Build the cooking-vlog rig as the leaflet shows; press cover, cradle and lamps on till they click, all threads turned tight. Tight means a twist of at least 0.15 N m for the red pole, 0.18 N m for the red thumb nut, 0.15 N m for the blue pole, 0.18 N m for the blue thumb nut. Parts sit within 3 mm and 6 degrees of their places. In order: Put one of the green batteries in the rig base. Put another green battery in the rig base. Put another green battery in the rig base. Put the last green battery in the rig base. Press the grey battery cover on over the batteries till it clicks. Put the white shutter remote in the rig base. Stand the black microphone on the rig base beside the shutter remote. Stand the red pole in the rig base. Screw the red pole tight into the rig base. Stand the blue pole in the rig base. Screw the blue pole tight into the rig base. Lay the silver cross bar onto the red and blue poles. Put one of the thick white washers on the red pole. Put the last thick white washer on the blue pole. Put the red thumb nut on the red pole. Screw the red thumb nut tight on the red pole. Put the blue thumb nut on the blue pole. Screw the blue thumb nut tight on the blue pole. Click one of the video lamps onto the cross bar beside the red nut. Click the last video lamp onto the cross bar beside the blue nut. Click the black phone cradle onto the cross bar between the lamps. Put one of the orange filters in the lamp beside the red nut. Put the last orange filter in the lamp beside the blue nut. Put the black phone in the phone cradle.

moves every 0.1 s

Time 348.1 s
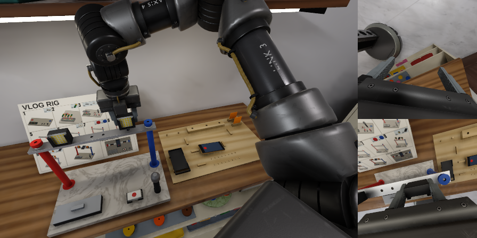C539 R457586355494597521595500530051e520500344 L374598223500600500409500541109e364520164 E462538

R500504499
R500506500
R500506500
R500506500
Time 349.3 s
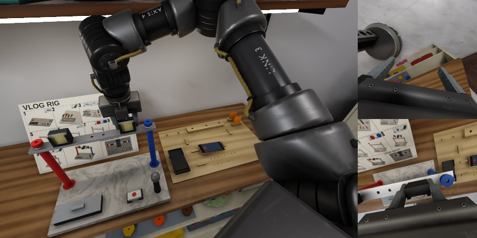C539 R456591356493597522595500530051e519503346 L374598223500600500409500541109e364521164 E462538

R500513502
hold
hold
hold
R500507501
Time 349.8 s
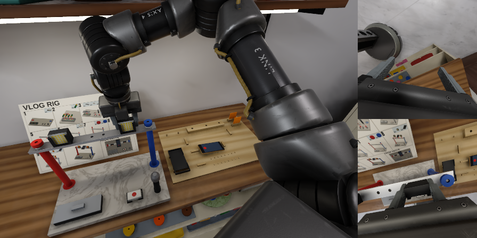C539 R456591356493597522595500530051e519503347 L374598223500600500409500541109e364521165 E462538

R500501500
R500499500
R500498500
hold
hold
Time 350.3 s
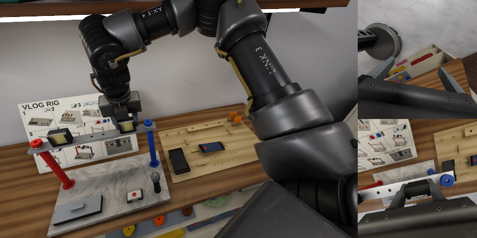C539 R457591355493597521595500530051e519502346 L374598223500600500409500541109e364520164 E462538

hold
R500499500500500499510
R500500500500500499506
hold
hold
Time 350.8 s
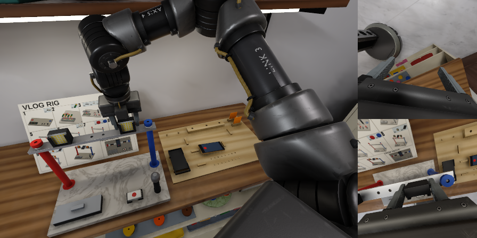C539 R456591355493597521595500530057e519502346 L374598223500600500409500541109e364520164 E462538

hold
hold
R501500500
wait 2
R501491498
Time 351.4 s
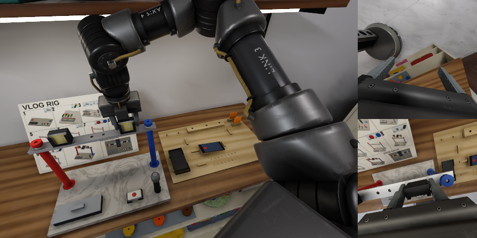C539 R457591355494597521595499530057e519502345 L374598223500600500409500541109e364520164 E462538

R502481496
R503471494500500501500
R508467492e514480489
R523470495499500501500e529481494
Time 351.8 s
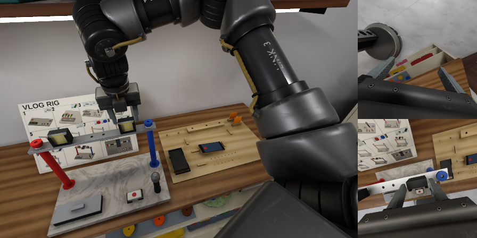C539 R458582353493597521595500530057e522497343 L374598223500600500409500541109e364520164 E462538

R540478497497500500523e543486501
R553491499495500499500e552495509
R558500499494500498500e553501511
R559506498493500497500e553506511
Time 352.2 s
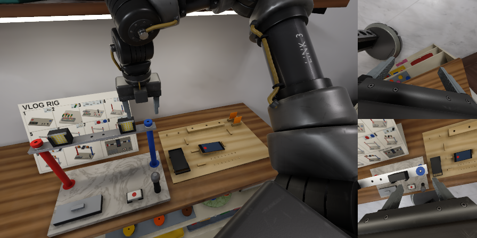C539 R475576352494598517595501530080e540494345 L374598223500600500409500541109e364520164 E462538

R557507497493500497500e552509509
R555511498493500497500e550513508
R553518499493500497500e547518509
R542532503494500498500e534524513
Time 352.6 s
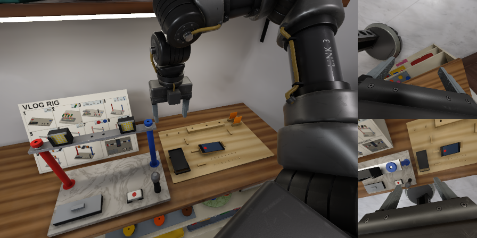C539 R497580352497600508595500530080e559499349 L374598223500600500409500541109e364520164 E462538

R529543506496500498500e520528516
R514553509497500498500e503531519
R502555510498500499500e492531519
R496556510
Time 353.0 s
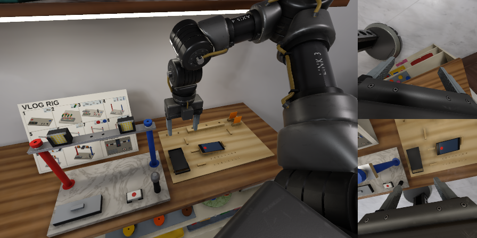C539 R504598355499600503595500530080e563510355 L374598223500600500409500541109e364520164 E462538

R495556510499500500500
R495556510499500500500e487542520
R496556511499500500500e487544518
R496557511499500500500e489545516
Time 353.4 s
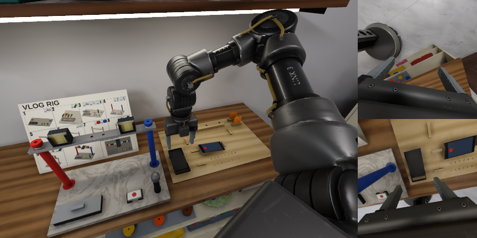C539 R502620359500600501595500530080e558525362 L374598223500600500409500541109e364520164 E462538

R495555511499500500500e490545513
R496548508499500500500e492541510
R497537506e493529506
R498521504
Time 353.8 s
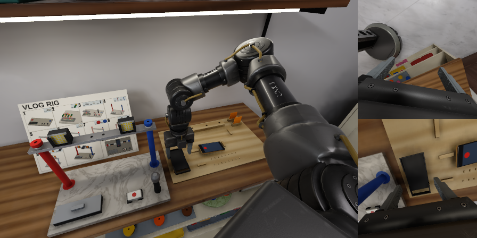C539 R501639362500600499595500530080e554540366 L374598223500600500409500541109e364520164 E462538

R499509502
hold
hold
hold
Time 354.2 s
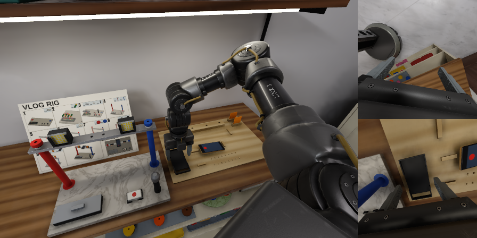C539 R501641363500600500595500530080e553541367 L374598223500600500409500541109e364520164 E462538

R500509500
R500518500
R500521499
R500516500e501514502
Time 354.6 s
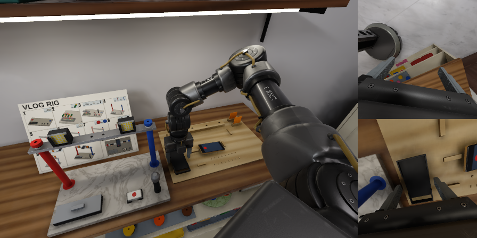C539 R501646362500600500595500530080e552545367 L374598223500600500409500541109e364520164 E462538

R501509500
hold
R500500500
R499499500499500500460
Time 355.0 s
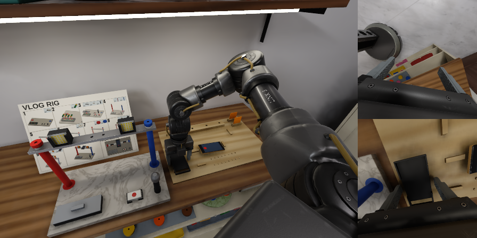C539 R501649363500600500595500530080e552547367 L374598223500600500409500541109e364521164 E462538

R499499500499500500460
R500500500500500500460
R501500500501500500460
R501500500500500500490
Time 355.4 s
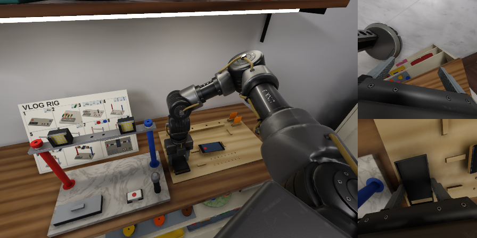C539 R501649363500600499595500530065e552547367 L374598223500600500409500541109e364521164 E462538

R500500500500500500490
R500500500500500500490
hold
hold
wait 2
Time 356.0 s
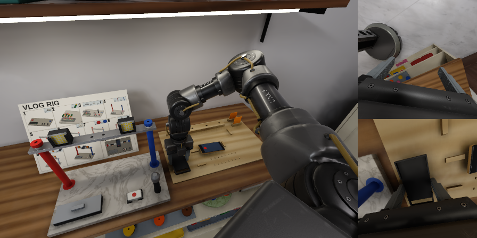C539 R501649363500600499595500530065e553547367 L374598223500600500409500541109e364521164 E462538

R500492500
R500482499
R500469492
R501460484500500499500
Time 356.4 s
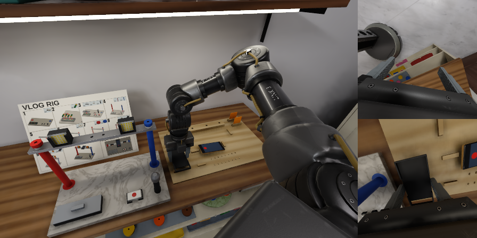C539 R501643362500600499595500530065e554544367 L374598223500600500409500541109e364521164 E462538

R502454476499500498500
R502451473
R503450470499500498500e499464491
R503450470500500498500e498460489
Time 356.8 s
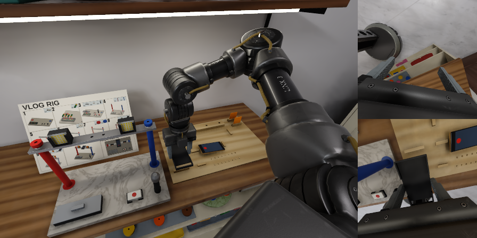C539 R502622351502600499595499530065e555532365 L374598223500600500409500541109e364520164 E462538

R503450469500500497500e495452485
R501450469499500497500e495453483
R495451469e490456481
R487453469499500498500
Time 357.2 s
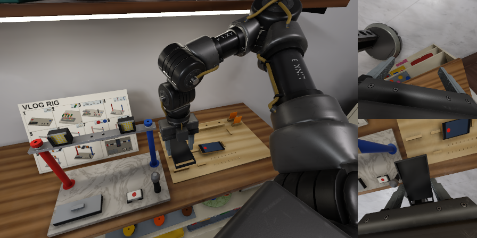C539 R501603339505600499595496530065e554515359 L374598223500600500409500541109e364520164 E462538

R473461472
R461469476498500499500
R450478480497500500500
R446484484
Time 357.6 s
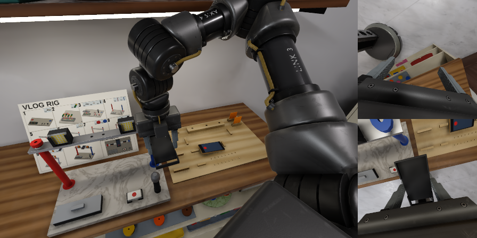C539 R489593331506600498595495530065e541505353 L374598223500600500409500541109e364520164 E462538

R444487485498500502500e452490485
R444488485
R445488485499500502500
R445489487499500501500
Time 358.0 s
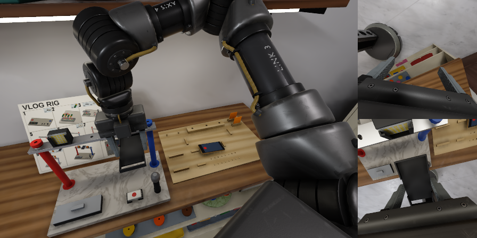C539 R465588324504600495595497530065e522502347 L374598223500600500409500541109e364520164 E462538

R443489493498500501500
R444492501498500502500
R450498517500500502500
R457503532503500503500e469505483
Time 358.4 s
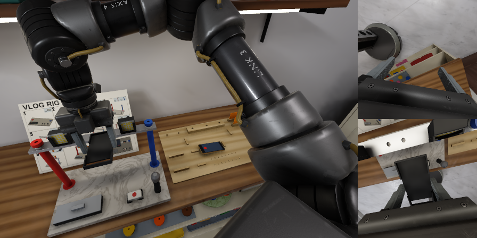C539 R445585326503600494595499530065e506502339 L374598223500600500409500541109e364520164 E462538

R466507545504500503500e475506487
R473509550504500503500e479510492
R480509546504500502500
R486508536
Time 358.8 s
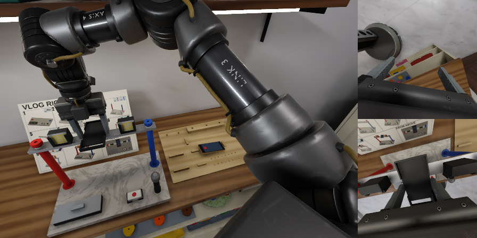C539 R434588343500600498595500530065e497506334 L374598223500600500409500541109e364520164 E462538

R492504521
R498502509
R501500502501500500500
hold
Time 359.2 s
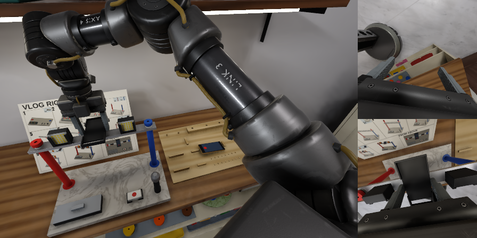C539 R433589347500600499595500530065e494508334 L374598223500600500409500541109e364520164 E462538

hold
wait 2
R500502499
R500504499
R500506500
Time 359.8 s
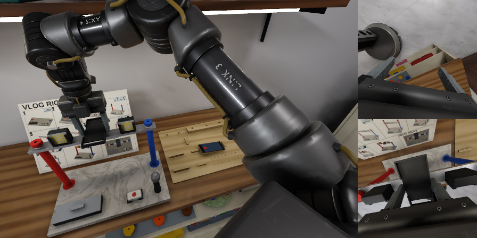C539 R433590347500600499595500530065e494508334 L374598223500600500409500541109e364520164 E462538

R500506500
R501506500
R501505500
R500505500
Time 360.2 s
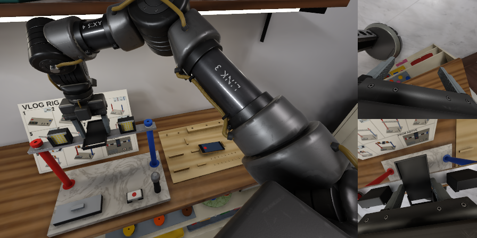C539 R433592347500600499595500530065e494509335 L374598223500600500409500541109e364520164 E462538

R500505500
R500506500
R500506500
R500507500
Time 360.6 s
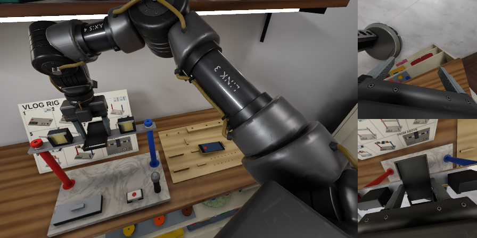C539 R433593347500600499595500530065e494510336 L374598223500600500409500541109e364520164 E462538

R500509500
R500511500
R500514500
R500516500
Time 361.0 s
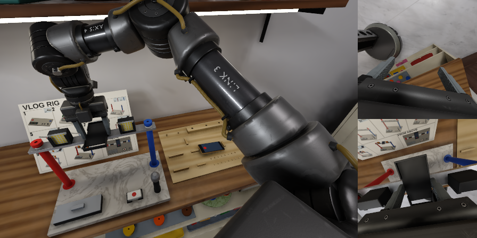C539 R433594347499600500595501530065e494511336 L374598223500600500409500541109e364521164 E462538

R500518500
hold
hold
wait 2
R500509500
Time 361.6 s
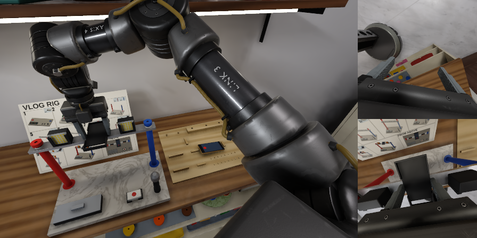C539 R432594347499600501595501530065e494511337 L374598223500600500409500541109e363521165 E462538

R500502500
R500499500
R500498500
hold
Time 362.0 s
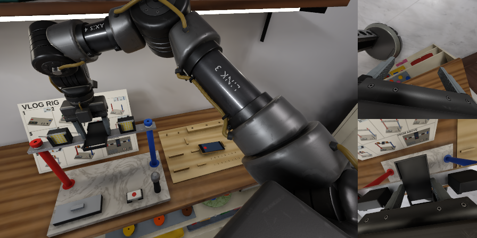C539 R433593347500600500595500530065e495510336 L374598223500600500409500541109e364520164 E462538

hold
hold
R500499500499500500510
R500500500500500500506
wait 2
